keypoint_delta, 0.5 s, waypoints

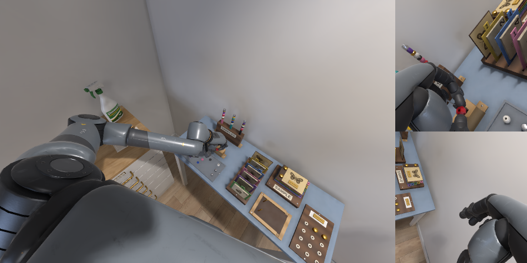R 708 197 -139, 1 96 -28, 13 28 95, 96, tips 17 -13 122, 29 106 123, 6 107 125, -18 107 121. L 99 622 355, 0 100 1, -91 0 -42, 3, tips 17 -32 107, 25 -57 109, 6 -45 66, -13 -42 58. Base. Head 22 53. Camera 1559, 0 80 60, 100 0 0

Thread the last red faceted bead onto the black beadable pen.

R500500500t500500500i500500500m500500500r500500500 L536453558502500506497500492t501496499i500504498m500500500r500500500 B500500500 E500500
